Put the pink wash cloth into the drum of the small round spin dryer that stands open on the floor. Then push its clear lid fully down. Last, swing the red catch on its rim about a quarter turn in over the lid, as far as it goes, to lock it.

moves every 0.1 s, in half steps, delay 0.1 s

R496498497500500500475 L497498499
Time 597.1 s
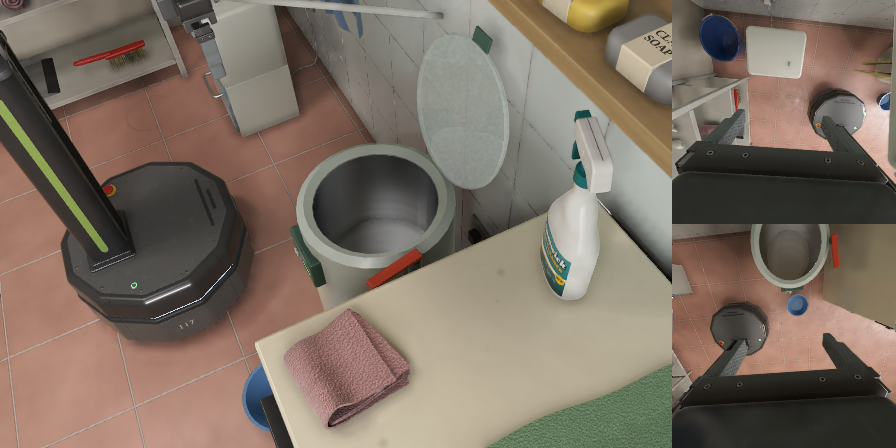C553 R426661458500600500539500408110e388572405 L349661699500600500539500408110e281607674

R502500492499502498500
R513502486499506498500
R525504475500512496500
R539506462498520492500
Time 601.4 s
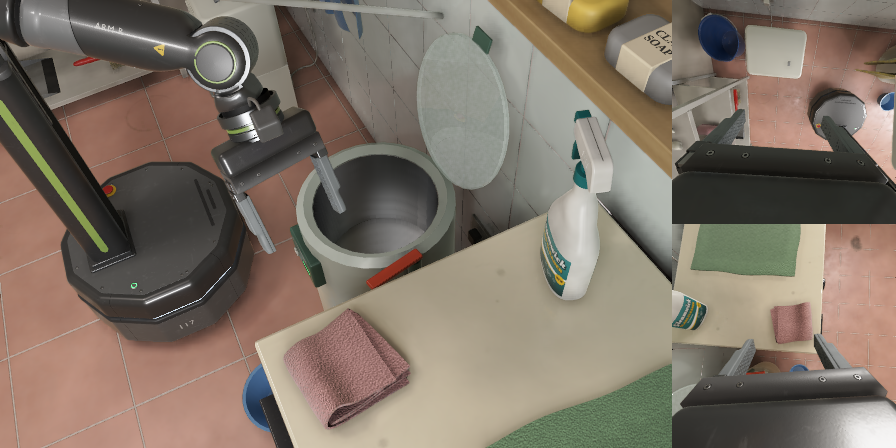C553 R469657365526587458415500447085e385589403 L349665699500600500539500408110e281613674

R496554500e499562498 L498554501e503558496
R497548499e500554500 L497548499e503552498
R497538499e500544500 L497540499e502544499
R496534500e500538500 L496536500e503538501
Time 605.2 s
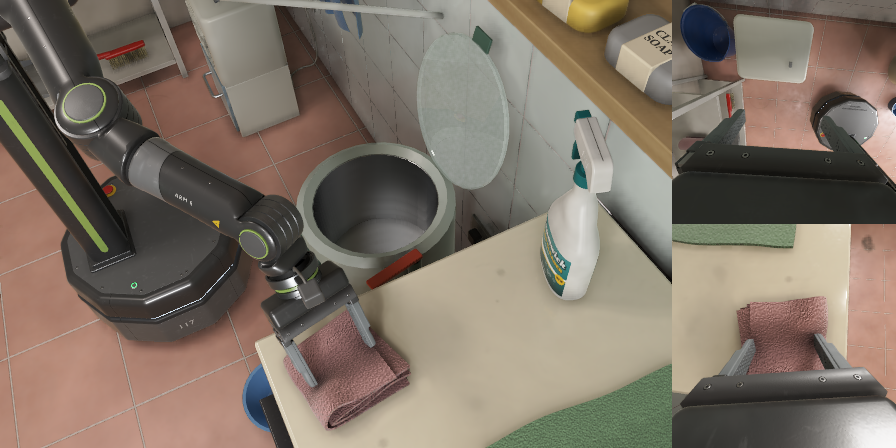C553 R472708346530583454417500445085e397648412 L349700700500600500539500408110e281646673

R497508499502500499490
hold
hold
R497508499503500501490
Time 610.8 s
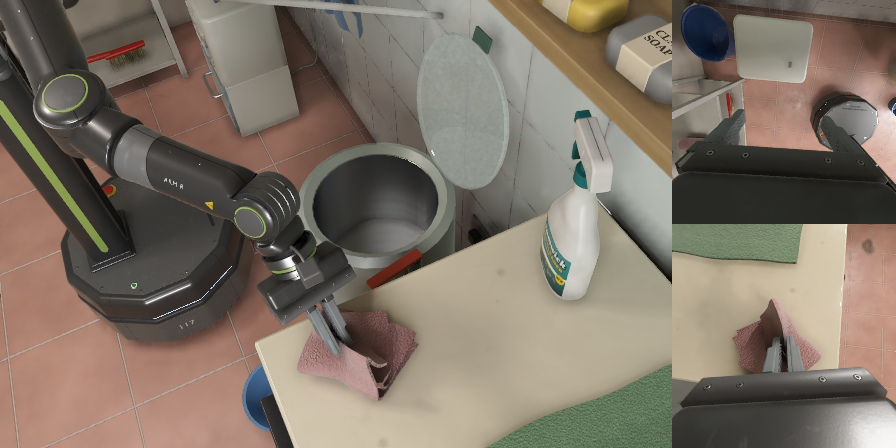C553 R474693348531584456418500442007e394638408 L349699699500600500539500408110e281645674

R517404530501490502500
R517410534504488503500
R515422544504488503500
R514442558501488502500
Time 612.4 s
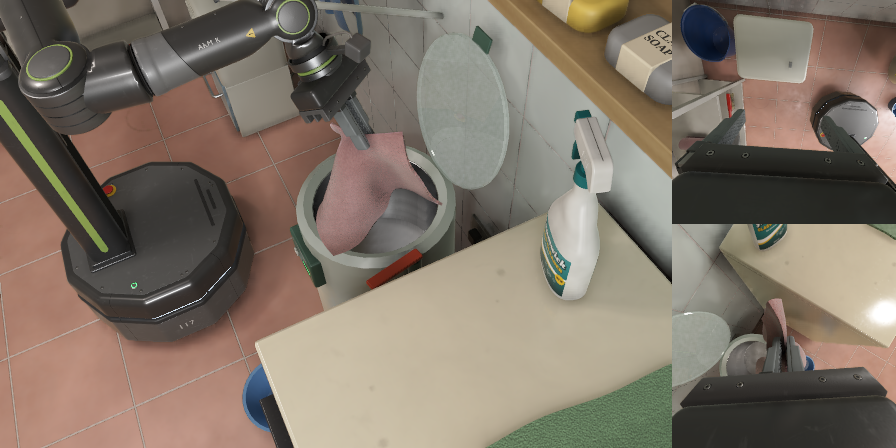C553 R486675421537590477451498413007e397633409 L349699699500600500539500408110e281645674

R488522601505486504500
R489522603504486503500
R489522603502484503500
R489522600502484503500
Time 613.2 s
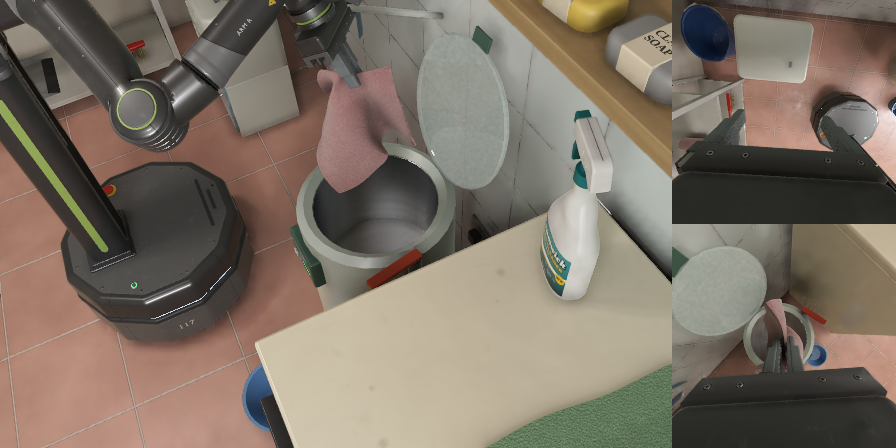C553 R482684462536592488470500405007e409663428 L349700699500600500539500408110e280645674

R496506525
R498502508501498502500
hold
R498498497
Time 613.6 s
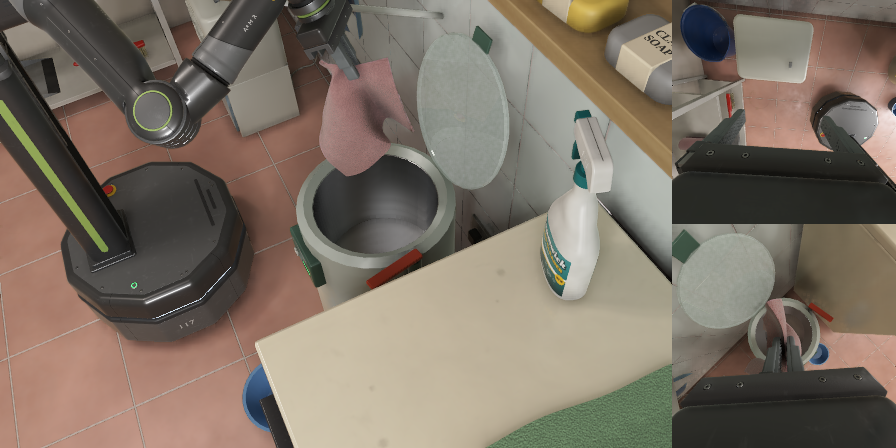C553 R482685466536593489472500404007e410666431 L349699699500600500539500408110e280645674

hold
hold
hold
hold
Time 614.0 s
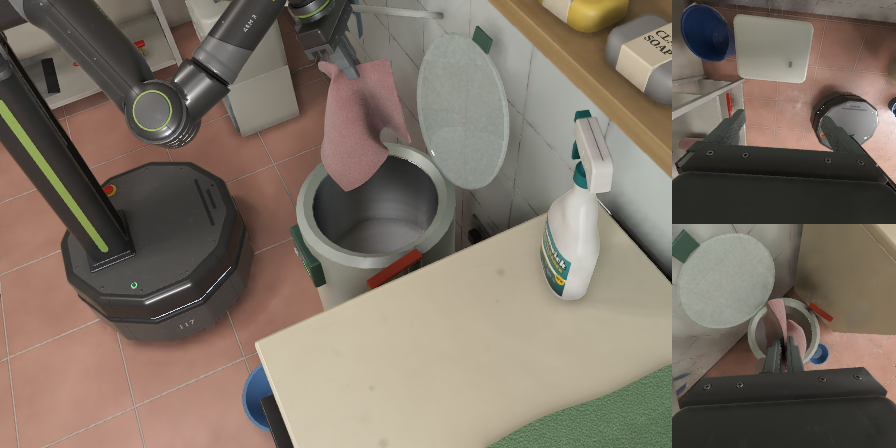C553 R482685466536593489472500404007e410665431 L349699699500600500539500408110e280645674

hold
R497506499e502510503 L499504498e504512500
R497516499e502522503 L499516498e504524500
R499528498e502534503 L497530499e504536500
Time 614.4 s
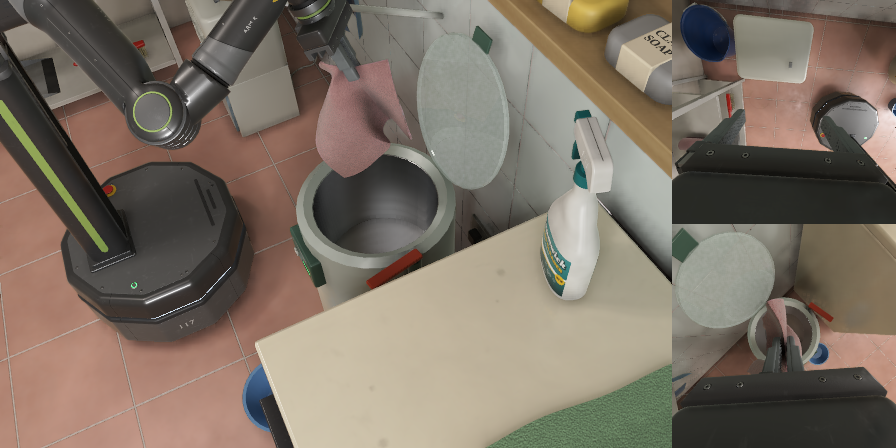C553 R482687466536593489472500404007e410667431 L349701699500600500539500408110e281647673

R499538498e500542504 L497540499e503546498
R499550498e497548504 L499548498e505554497
R497546499e498548505 L498544497e503552498
R497542499e500546504 L497542499e503548498
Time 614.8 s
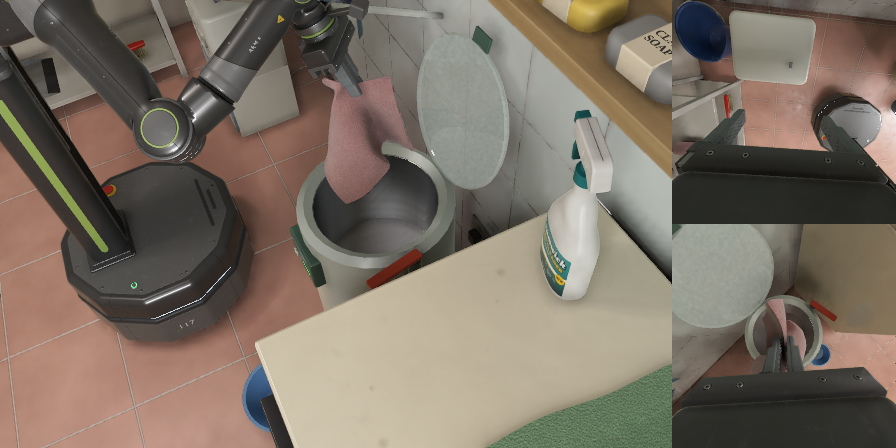C553 R482697466536593490472500404007e410677431 L349711699500600500539500408110e281657673

R499536498e502542503 L497536499e503544501
R499536498e502542503 L499536498e503544501
R499536498e502542503 L499536498e503544501
R497538499e502542503 L497538499e503544501
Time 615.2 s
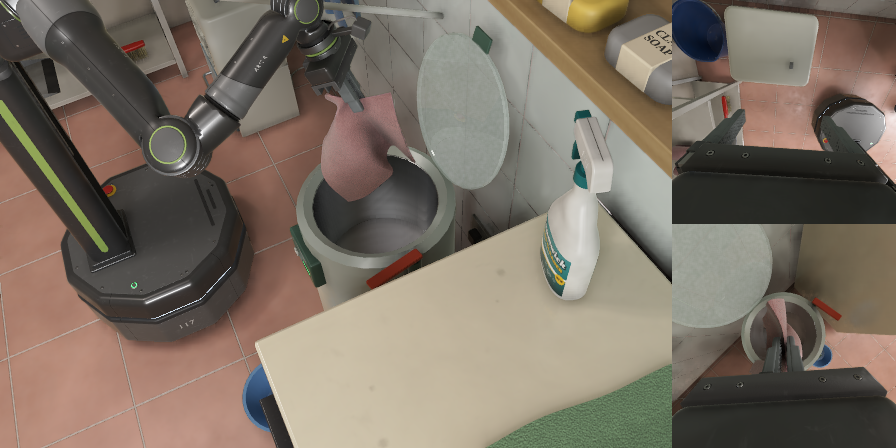C553 R482706466536593490472500404007e410686431 L349720699500600500539500408110e281666673

R497540499e499544503 L497540499e504546500
R499538498e501542502 L497538499e504546500
R499536498e502542503 L499536498e503544501
R499538498e502542503 L499538498e503544501
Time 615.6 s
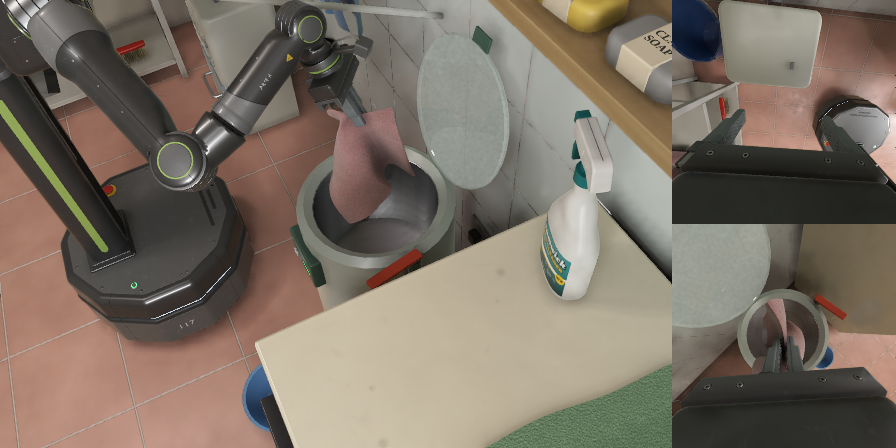C553 R482715466536593490472500404007e410694431 L349729699500600500539500408110e281675673

R497538499e501542502 L499536498e503544501
R497532499e504538503 L497530499e503538501
R499520498e505530502 L497520499e502528503
hold
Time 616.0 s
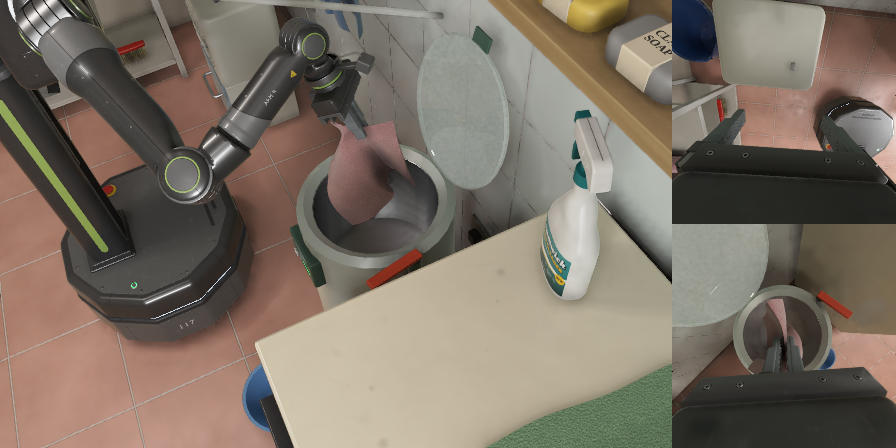C553 R482722466536593489472500404007e410702431 L349736700500600500539500408110e281682673

hold
hold
R497502499
hold
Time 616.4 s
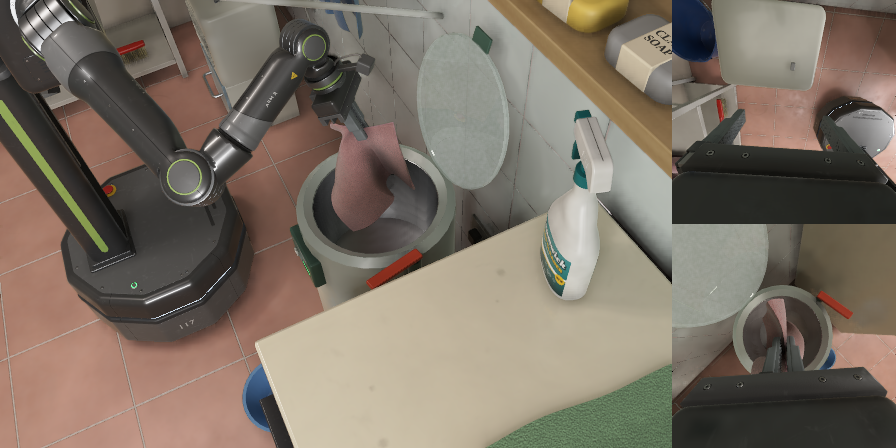C553 R482722466536593489472500404007e410702431 L349736699500600500539500408110e280682674

hold
hold
hold
hold
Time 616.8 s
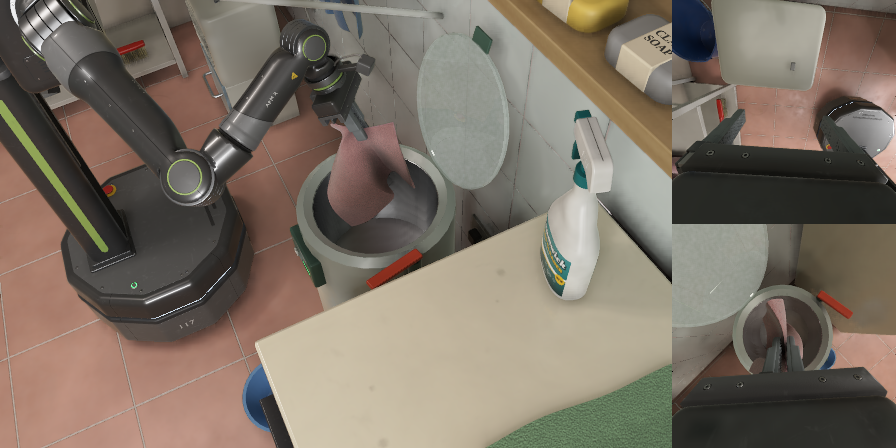C553 R482722466536593489472500404007e410702431 L349736699500600500539500408110e281682674

hold
hold
hold
hold
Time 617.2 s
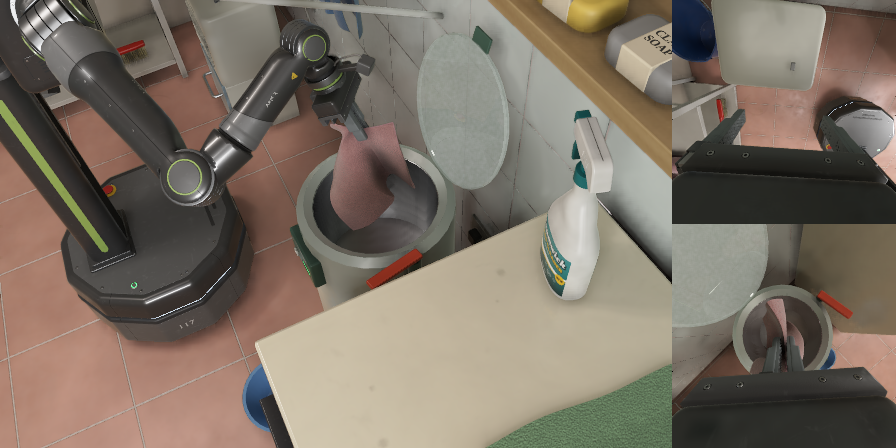C553 R482722466536593489472500404007e410702431 L349736699500600500539500408110e281682674

R500512500500498500500
R500526500502496503500
R503548501502494508500
R505568504501494511500
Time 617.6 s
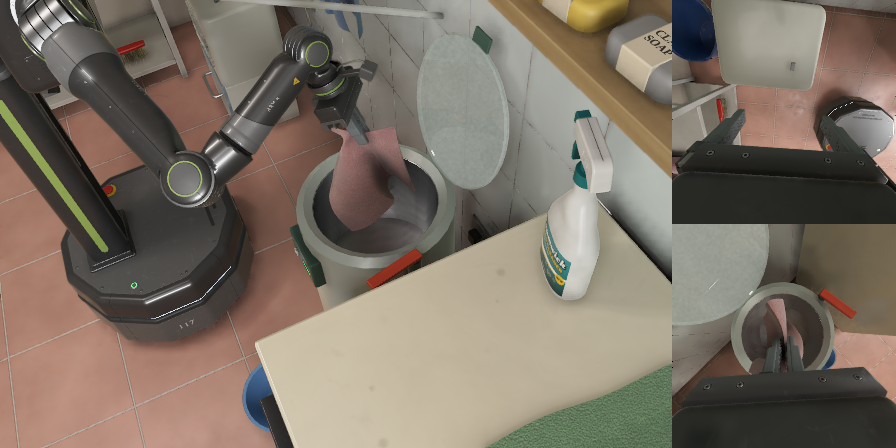C553 R482728466533594491475500403007e409705432 L349736699500600500539500408110e281682674

R506586506502492512500
R506596506503488514500
R506602506504488516500
R506602506503490514500
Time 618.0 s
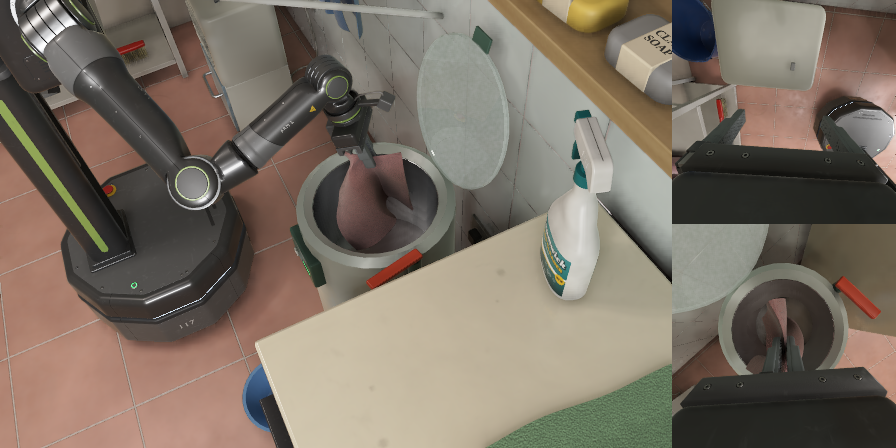C553 R484749467523597496482500402007e408715440 L349736699500600500539500408110e281682674

R506602506502490512500
R505602504501492511500
R504600503501496506500
R501598502502498503500
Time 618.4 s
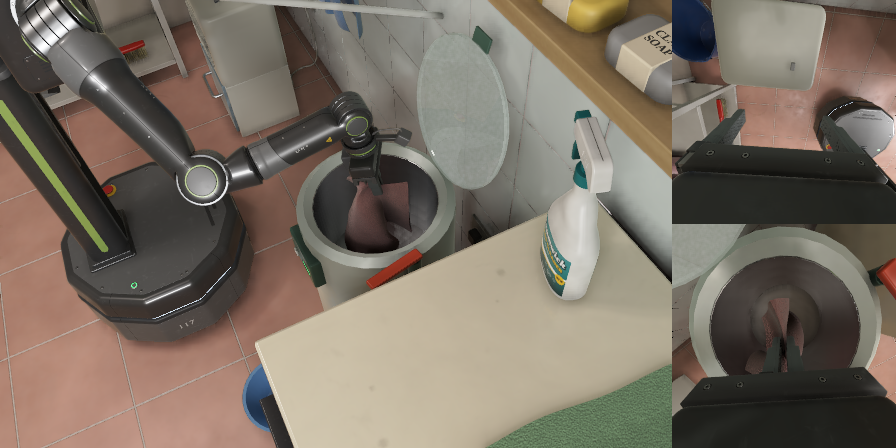C553 R486772469515599498487500401007e407722450 L349736700500600500539500408110e280682674

R500590500
R500582500
R500566500
R499550498
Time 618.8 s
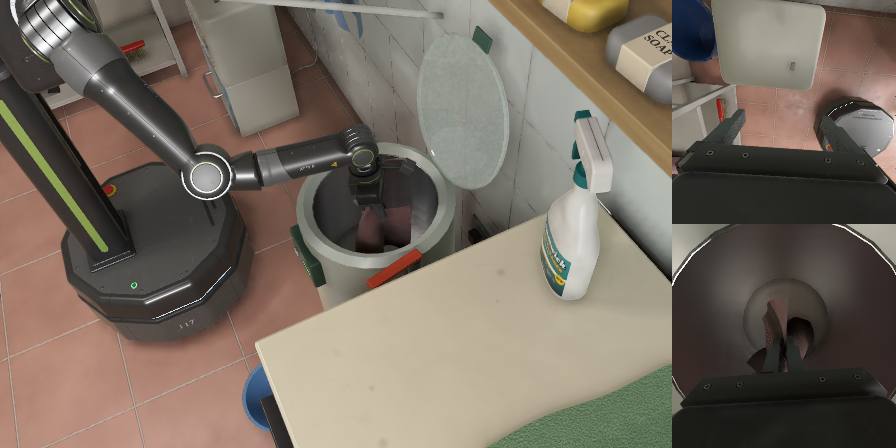C553 R486790469514599499488500401007e407726457 L349736699500600500539500408110e280682674

R499534498
R499520498
hold
R497500499
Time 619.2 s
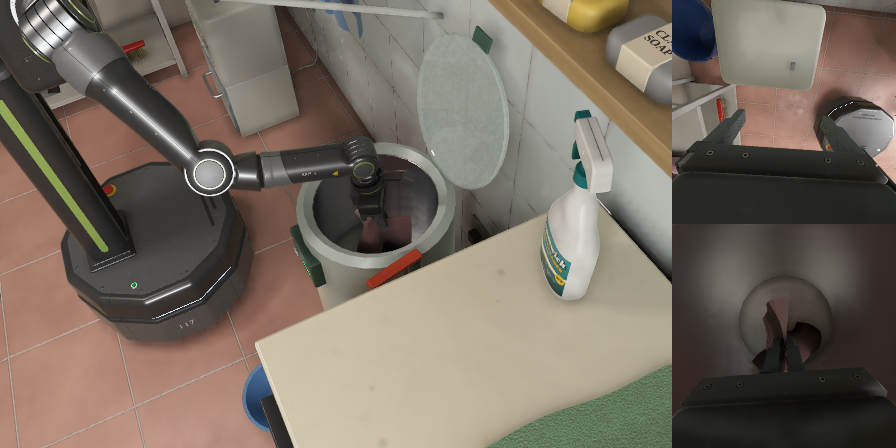C553 R486796469514599499488500401007e407727459 L349736700500600500539500408110e280682674

hold
hold
hold
hold
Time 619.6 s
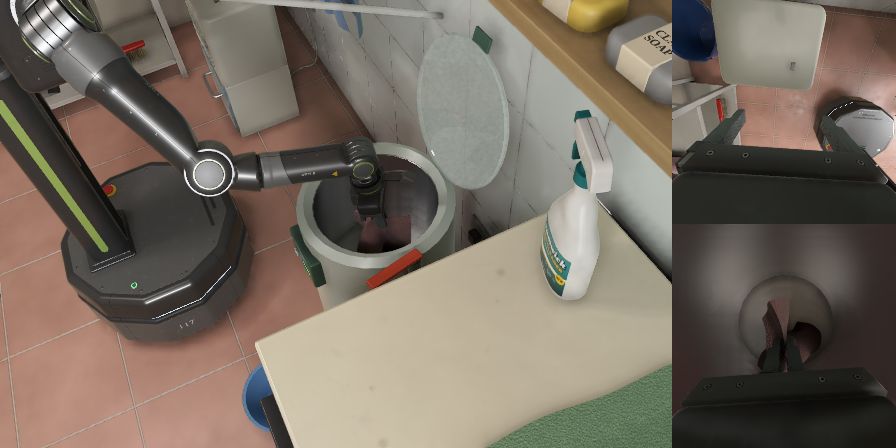C553 R486796469514599499488500401007e407727459 L349736700500600500539500408110e280682674

R502500499
hold
hold
hold
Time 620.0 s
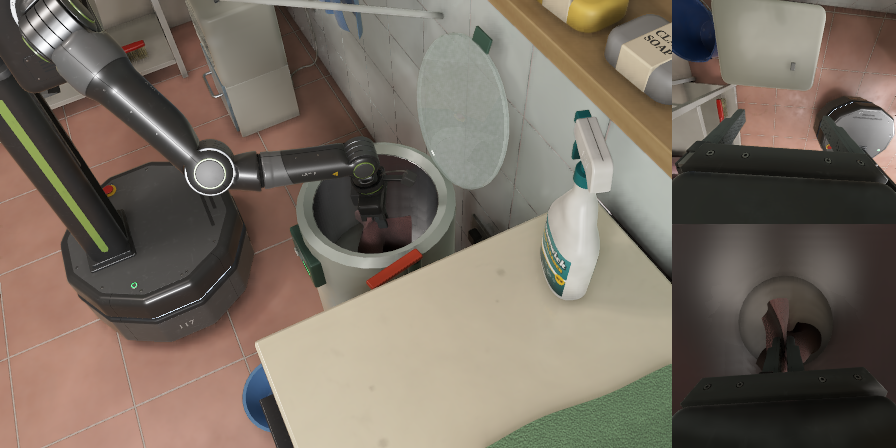C553 R486796469514599499488500401007e407727459 L349736700500600500539500408110e281682674

hold
hold
hold
hold
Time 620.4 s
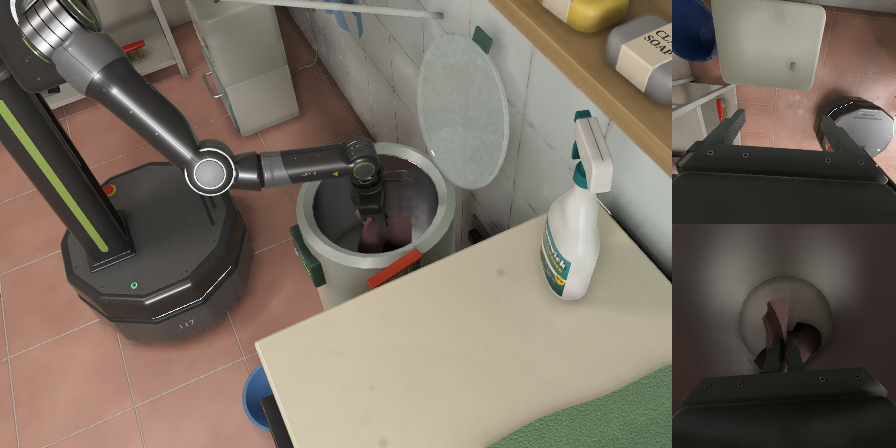C553 R486796469514599499488500401007e407727459 L349736700500600500539500408110e280682674

hold
hold
hold
hold
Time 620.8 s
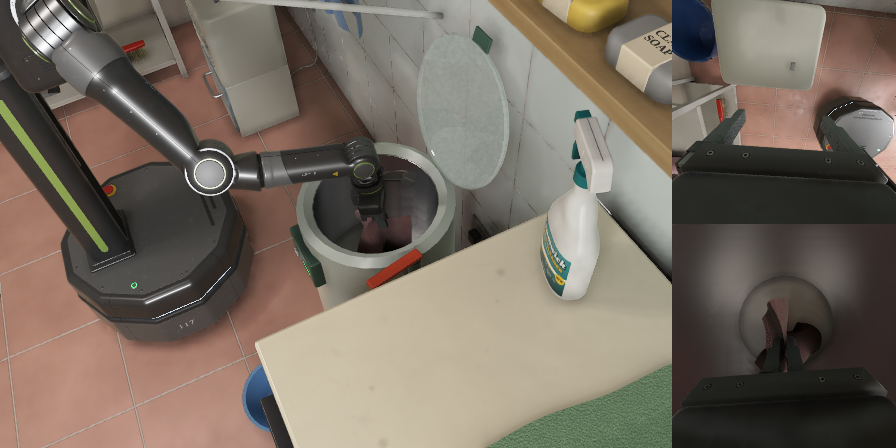C553 R486796469514599499488500401007e407727459 L349736700500600500539500408110e280682674

hold
hold
hold
hold
